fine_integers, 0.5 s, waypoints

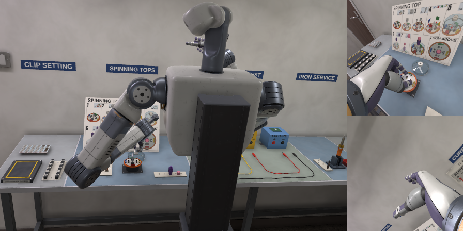R 570 -32 1431, 50 86 11, 86 -51 8, 96, tips 15 -12 123, 21 106 124, 4 106 125, -13 107 122, -28 104 102. L 410 223 926, 34 -25 -90, -65 -75 -4, 10, tips 16 -28 125, 16 -63 126, 6 -44 68, -10 -41 61, -21 -41 55. Base. Camera -884 260 1594, 92 -14 -35, -13 -99 8
57019,-3162,143051,-14587,-9236,-17163,9600,1494,-1202,12307,2112,10564,12424,394,10633,12533,-1255,10668,12163,-2814,10436,10223,41042,22279,92565,27648,-10451,6373,1010,1561,-2846,12458,1556,-6318,12553,629,-4395,6784,-954,-4095,6066,-2137,-4064,5471,0,0,0

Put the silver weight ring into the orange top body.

57034,-3191,142989,-14585,-9233,-17167,9600,1492,-1201,12307,2112,10562,12425,393,10631,12533,-1256,10666,12164,-2814,10435,10224,41913,24558,91680,27672,-10245,6278,0,1638,-3345,12358,1613,-5833,12438,620,-4394,6773,-963,-4117,6069,-2111,-4061,5456,6,-18,7
